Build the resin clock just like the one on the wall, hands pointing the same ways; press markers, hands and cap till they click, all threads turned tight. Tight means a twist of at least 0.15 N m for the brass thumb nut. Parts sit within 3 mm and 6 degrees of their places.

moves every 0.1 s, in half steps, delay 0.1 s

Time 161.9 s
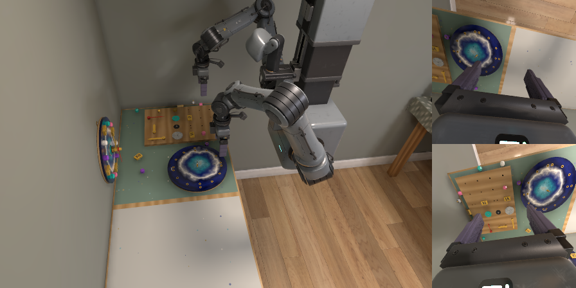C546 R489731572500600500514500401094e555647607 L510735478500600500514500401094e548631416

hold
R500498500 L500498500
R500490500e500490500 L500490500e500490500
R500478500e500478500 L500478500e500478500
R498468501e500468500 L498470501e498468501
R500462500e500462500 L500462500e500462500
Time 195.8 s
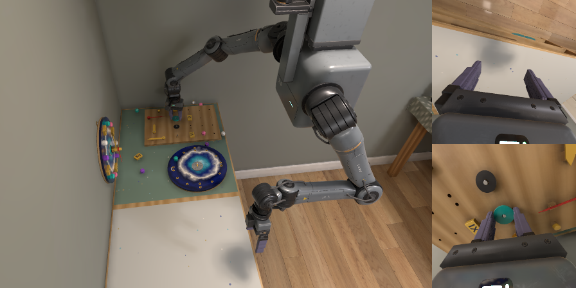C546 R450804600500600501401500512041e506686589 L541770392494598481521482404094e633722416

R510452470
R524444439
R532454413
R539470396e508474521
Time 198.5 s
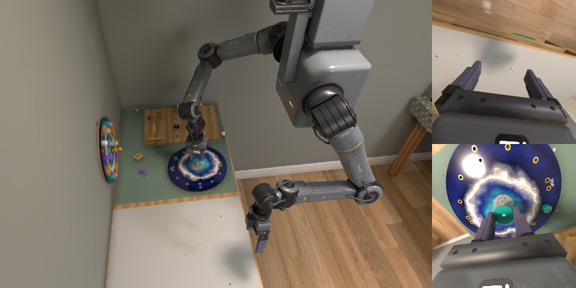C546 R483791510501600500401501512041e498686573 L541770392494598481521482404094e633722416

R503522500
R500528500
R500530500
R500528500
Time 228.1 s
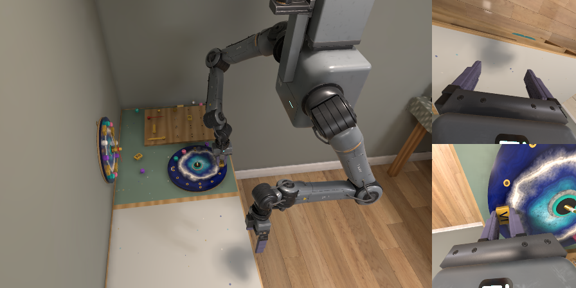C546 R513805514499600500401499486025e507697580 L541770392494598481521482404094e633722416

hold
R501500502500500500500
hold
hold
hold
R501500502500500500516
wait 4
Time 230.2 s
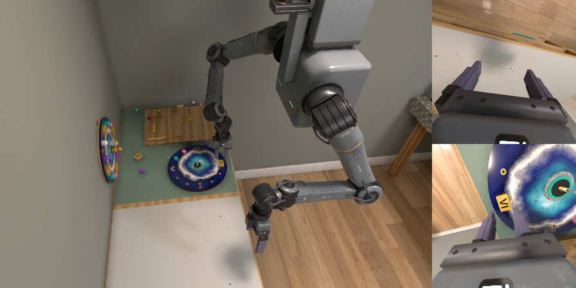C546 R514796521501600500400501499037e509692587 L541770392494598481521482404094e633722416

R511488597502562496500
R511494597504562495500
R509498596505564496500
R509500596505564496500
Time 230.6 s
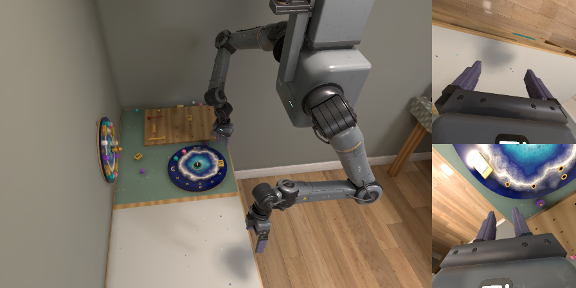C546 R516792541504600501410503544037e519685605 L541770392494598481521483404094e633722416

R511502597505562496500
R508506597504560499500
R509516588504556499500
R508526574504548499500
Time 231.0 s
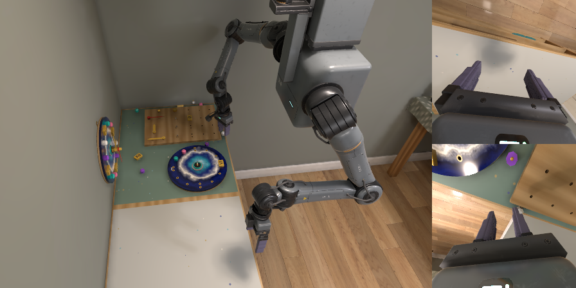C546 R518793565507600503445502583037e534676619 L541770392494598481521482404094e633722416

R505528544502528499500
R503526518502510499500
R502516503
hold
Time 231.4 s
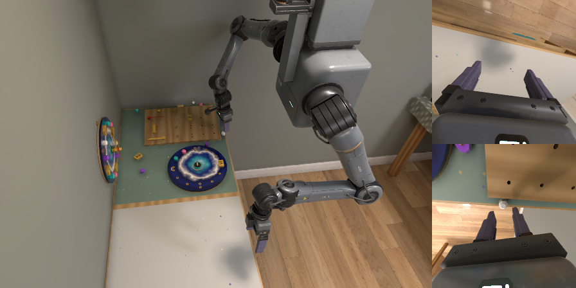C546 R519798573508600503461501592037e536676620 L541770392494598481521482404094e633722416

R500500500
hold
hold
hold
R500522500
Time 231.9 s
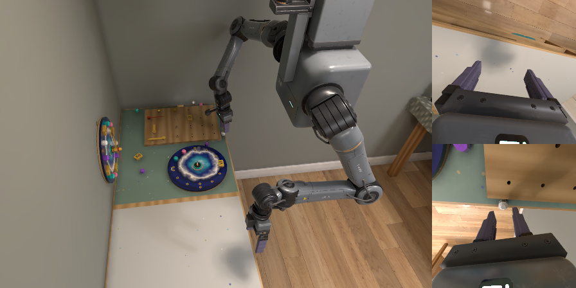C546 R520799573508600503461500592037e536676620 L541770392494598481521482404094e633722416

R500540500
R502538499
R501526502e490512490
R501514502
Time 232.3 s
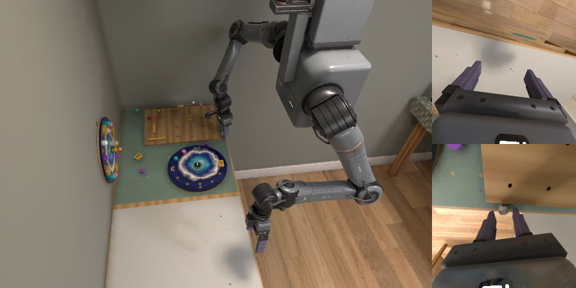C546 R520805573508600503461500592037e534680618 L541770392494598481521482404094e633722416

hold
hold
R500500500500500500463
hold
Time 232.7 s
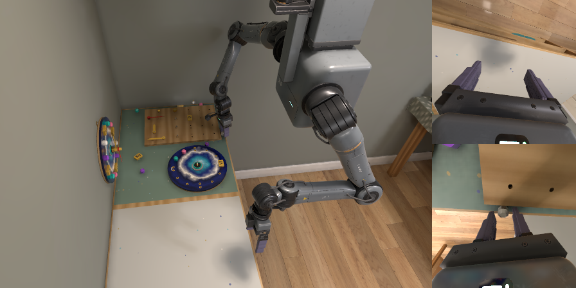C546 R520807573508600503461500592037e533681617 L541770392494598481521482404094e633722416

hold
hold
hold
hold
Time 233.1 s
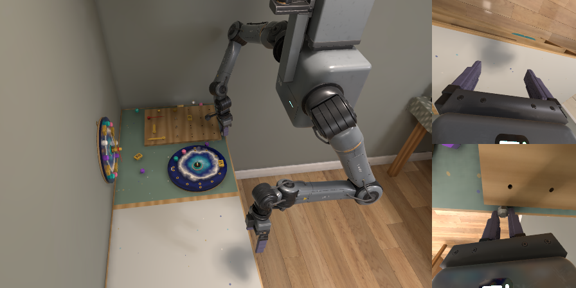C546 R520807573508600503461500592021e533681617 L541770392494598481521482404094e633722416

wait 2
R500486500
R498470497
R484456479500508500500
R468448454500518500500
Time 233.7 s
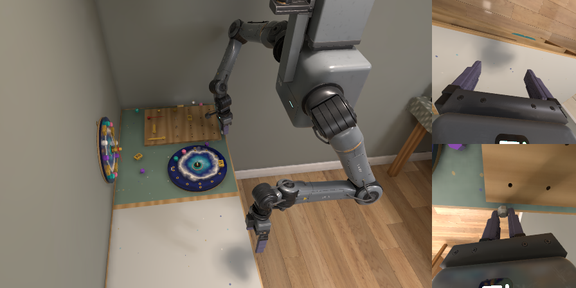C546 R519803573508600503462500592021e534679618 L541770392494598481521482404094e633722416

R452456429500528500500
R441472414501534502500
R436484408501536502500
R435488406500538500500
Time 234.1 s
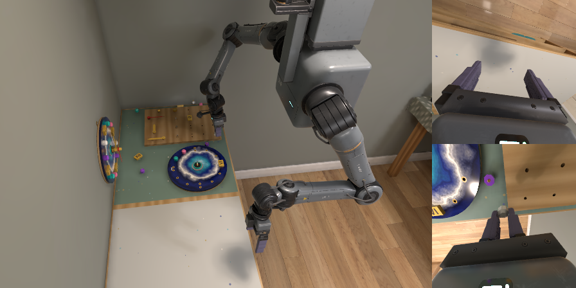C546 R508795557508600502483500598021e527681613 L541770392494598481521482404094e633722416

R435490406500538500500
R435490406500538500500e440524427
R436490405500538500500
R435492406500536500500
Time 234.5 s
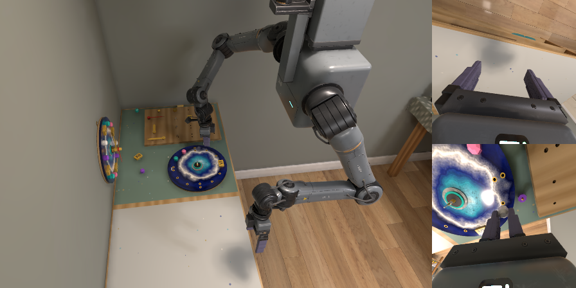C546 R494792536508600499512500599021e514688599 L541770392494598480521482404094e633722416

R435494406500536500500
R435494406500538500500
R435494406500538500500
R435496406500538500500
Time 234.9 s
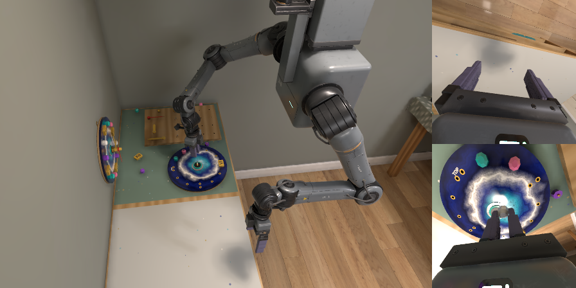C546 R479791515508600497539500592021e504692580 L541770392494598480521482404094e633722416

R436498405500538500500
R440504410498536501500
R446514425498530501500
R460522447500522500500
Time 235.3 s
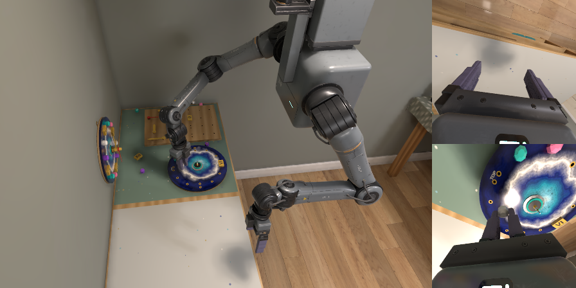C546 R466791495507600494563500578021e499694558 L541770392494598480521482404094e633722416

R480526473
R494524492
R501514502501500502500
hold
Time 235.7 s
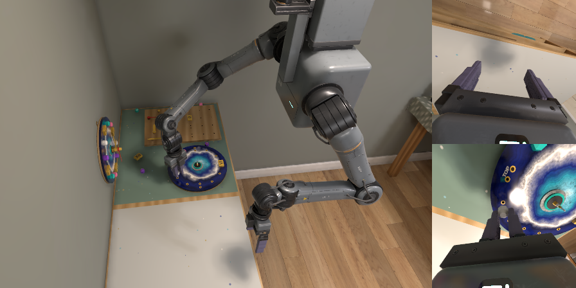C546 R462796490507600494568500573021e498695546 L541770392494598481521482404094e633722416

hold
hold
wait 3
R498514501
R498526501498500501500
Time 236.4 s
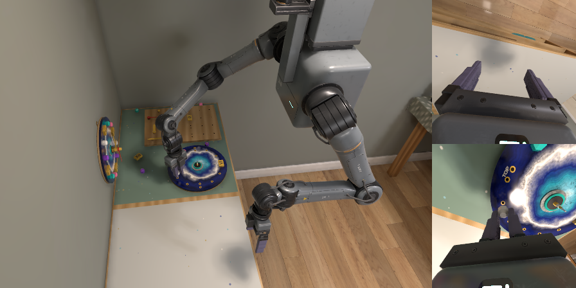C546 R462796490506600494568500573021e499696546 L541770392494598481521482404094e633722416

R500528500
R500524500
R500516500
R501510502
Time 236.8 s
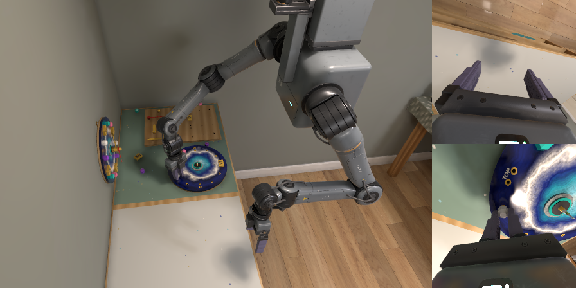C546 R462802490506600494568501573021e500698543 L541770392494598481521482404094e633722416

R501510502
R501510502
R501508502
hold
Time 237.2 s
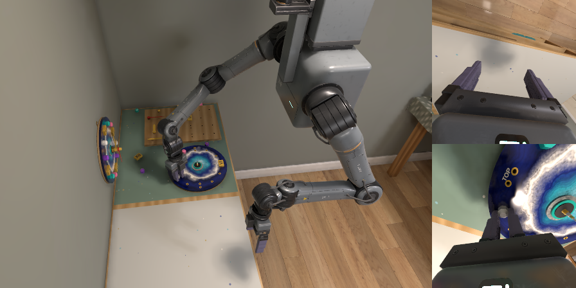C546 R462804490506600493568501573021e501698542 L541770392494598481521482404094e633722416

hold
R501510502
R504518502
R504522502
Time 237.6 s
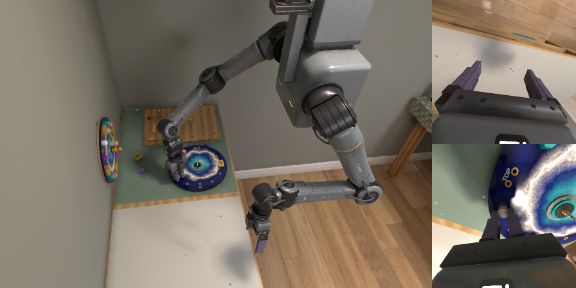C546 R462804490506600494568501573021e501698542 L541770392494598481521482404094e633722416

R504526502
R505526504
R505524504
R502512503
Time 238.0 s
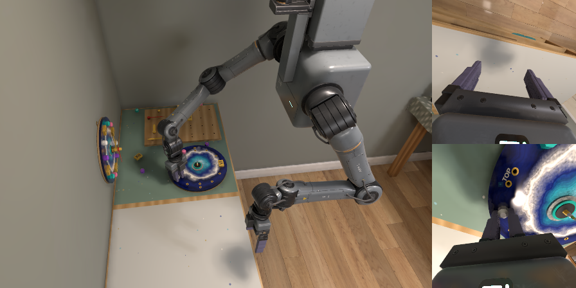C546 R462805490506600494568500573021e501698541 L540770392494598481521482404094e633722416

R501502502
R501500502
hold
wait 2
R501500502499500498516
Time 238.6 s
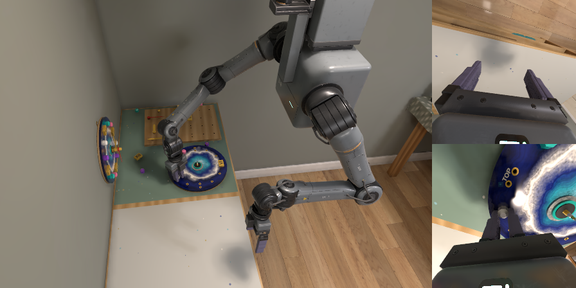C546 R462805490506600494568501573021e501699542 L541770392494598481521482404094e633722416

hold
hold
hold
hold
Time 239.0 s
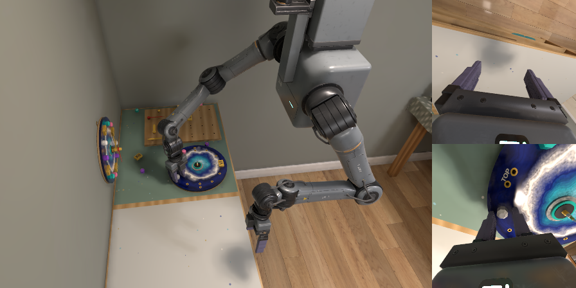C546 R462805490506600494568500573037e501699542 L541770392494598481521482404094e633722416

hold
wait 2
R500484500
R499468506500498500516
R501454534501492502500
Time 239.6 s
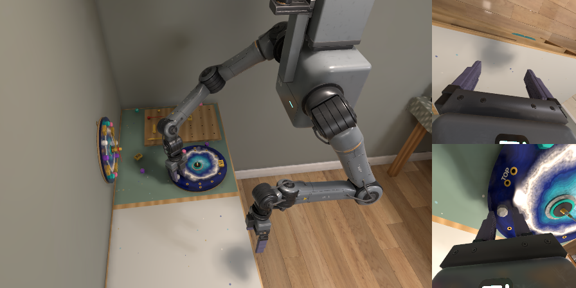C546 R462802490506600493568501573037e500698543 L541770392494598481521482404094e633722416

R504452569501484502500
R507466600500478503500
R507482615500474503500
R509492621501472502500
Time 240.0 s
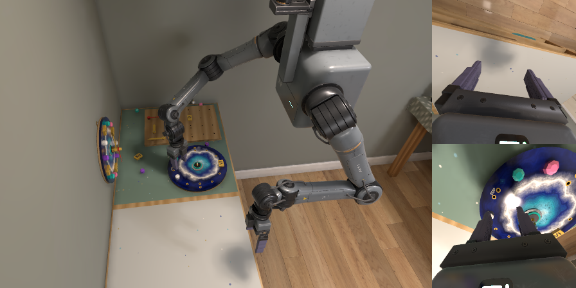C546 R463794507505600494558502581053e499694561 L541770392494598481521482404094e633722416

R507494620501472502500
R509494618500472503500e523468590
R509496621500472503500
R507498620501474502500
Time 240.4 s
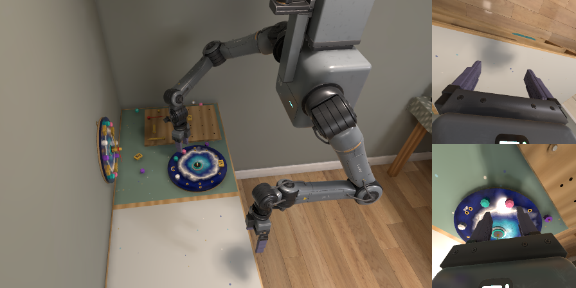C546 R465792533504600496539502592053e504689583 L541770392494598481521482404094e633722416

R509500618501474502500
R507500620502472503500
R509500621502472503500
R507500620500472503500
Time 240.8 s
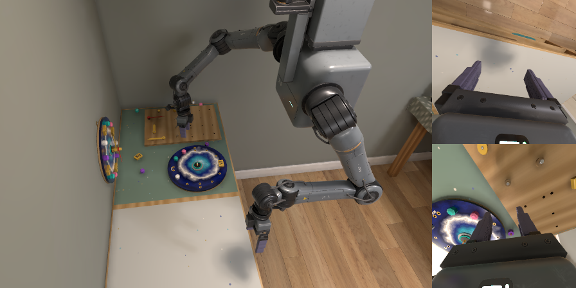C546 R466792560502600498519502598053e511683599 L541770392494598481521482404094e633722416

R509502621501472502500
R509504621501474502500
R508506617501474502500
R507514610502474503500
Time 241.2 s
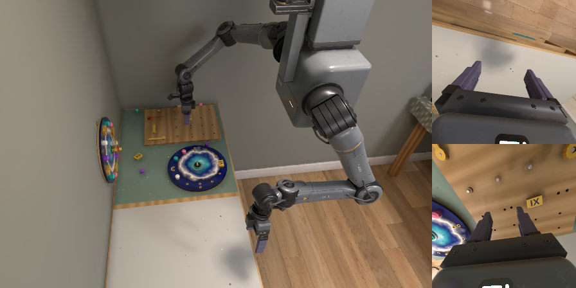C546 R468793587501600499499501600053e520677609 L541770392494598481521482404094e633722416

R505524594502478503500
R503528558501486502500
R501528522
R500518503
